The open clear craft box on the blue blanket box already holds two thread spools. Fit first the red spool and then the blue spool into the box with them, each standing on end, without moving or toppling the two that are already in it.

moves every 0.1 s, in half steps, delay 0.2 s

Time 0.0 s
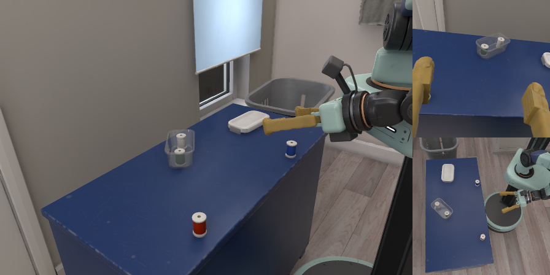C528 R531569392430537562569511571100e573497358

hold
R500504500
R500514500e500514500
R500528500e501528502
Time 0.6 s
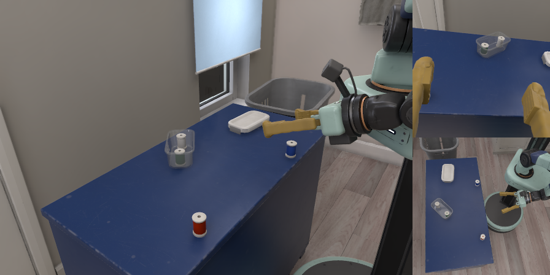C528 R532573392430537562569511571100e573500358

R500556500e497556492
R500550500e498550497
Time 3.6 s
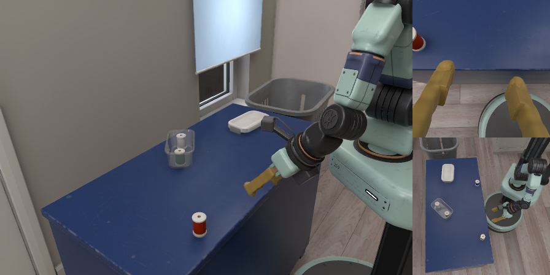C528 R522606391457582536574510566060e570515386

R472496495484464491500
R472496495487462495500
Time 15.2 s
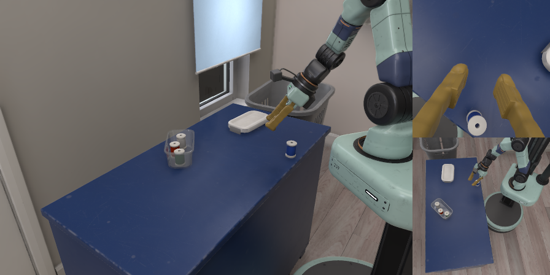C528 R546602457447584515521497598032e584513418

R574508497502504492500
R548506499
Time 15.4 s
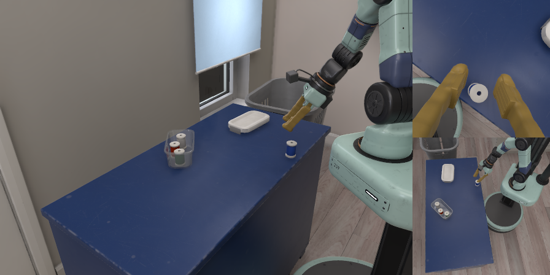C528 R556603457450585517524495597032e588512416

R523504498499500496500
R507504500499500496500
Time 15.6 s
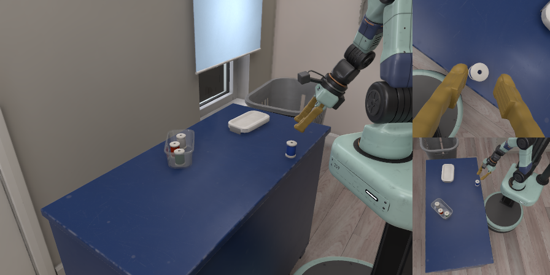C528 R561603456451586518524494597032e589512416

R501502502
hold
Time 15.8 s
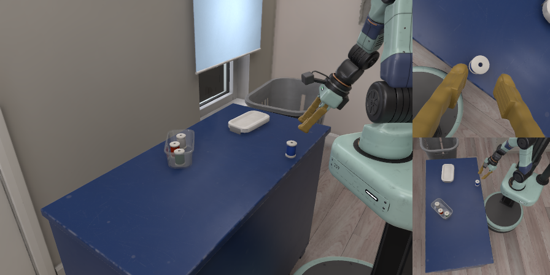C528 R562603456453586517524494597032e589512415

R500502500500500500528
R495510503
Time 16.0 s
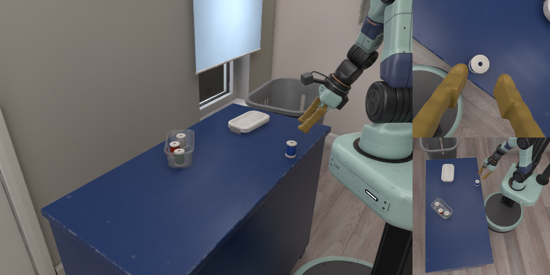C528 R562603456453587517524494597032e589512415

R489520505
R485528506
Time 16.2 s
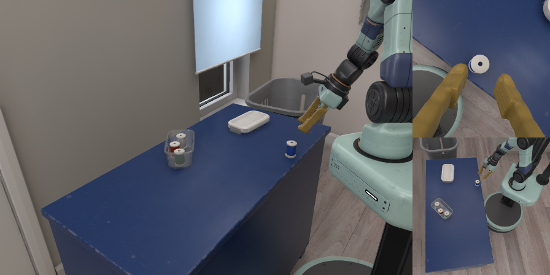C528 R562604457453587517524494597032e589512416

R483530504
R485530506
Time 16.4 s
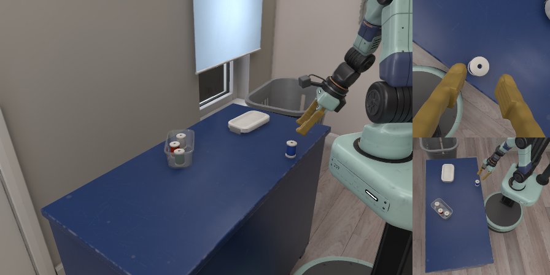C528 R561606457453587517524494597044e589513418

R485530506
R485528506
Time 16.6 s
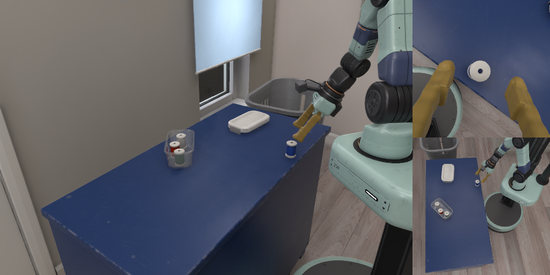C528 R559610458453587517524494597060e588515423

R486524505
R489522505
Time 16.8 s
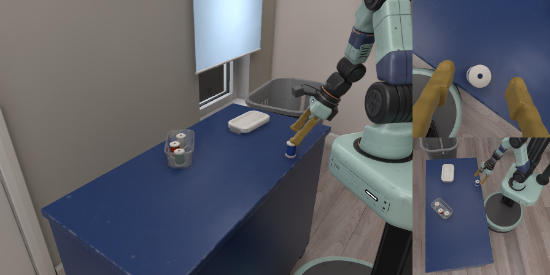C528 R557613458453587517524494597060e587516425

R491520504
R491516504
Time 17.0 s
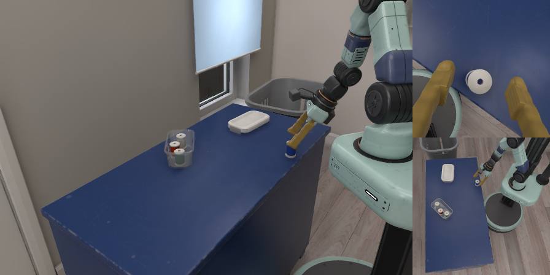C528 R556616459453587517524494597060e586518429

R492510503
hold
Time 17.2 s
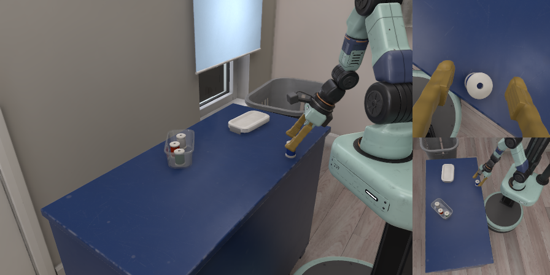C528 R555618459453587517524494597060e585519431

R500502500
hold
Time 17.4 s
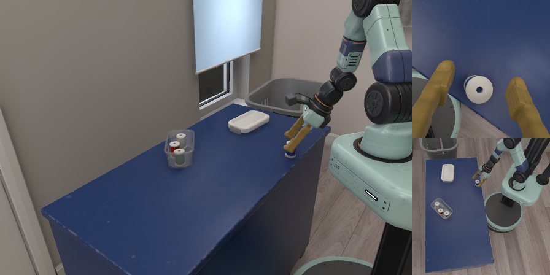C528 R554619460453587517524494597060e584520431

hold
R500500500500500500467
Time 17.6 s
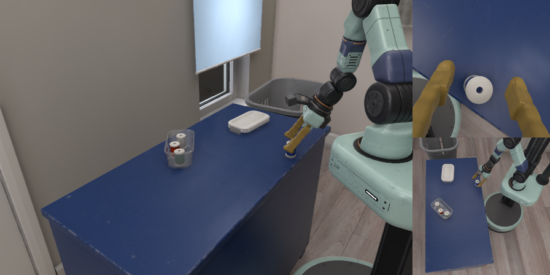C528 R554619460453587517524494597060e584520432

hold
hold
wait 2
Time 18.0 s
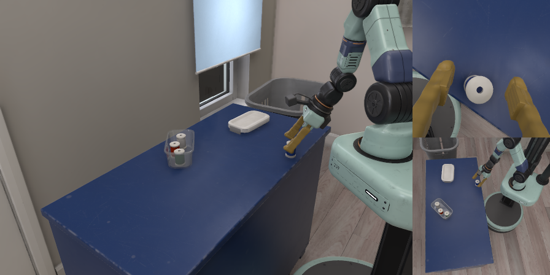C528 R554619460453586517524493597060e584520432

hold
hold
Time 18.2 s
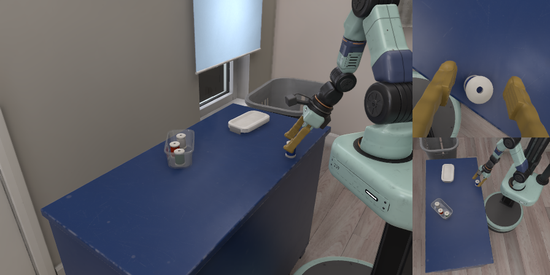C528 R554619460453586517524494597033e584520432

hold
R500490500
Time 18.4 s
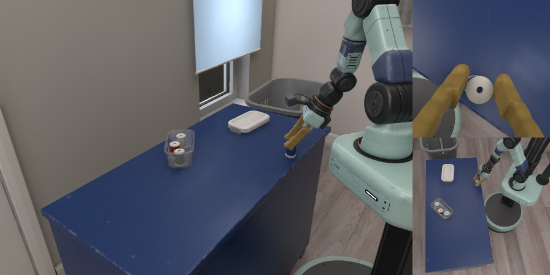C528 R554619460453587517524494597029e584520432

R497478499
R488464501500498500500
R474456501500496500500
